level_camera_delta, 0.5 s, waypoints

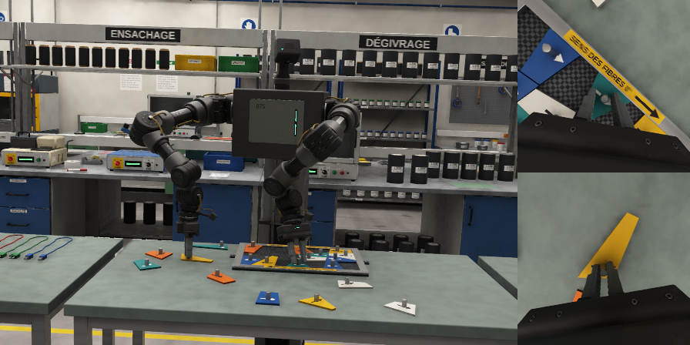R -228 560 1915, 0 100 0, 34 0 -94, 12. L 157 551 1850, 19 91 -37, -89 0 -46, 29. Base. Camera 581, 0 14 99, 100 -4 0

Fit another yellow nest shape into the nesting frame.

R520450510501511500488 L490460480501500500500 B500500500
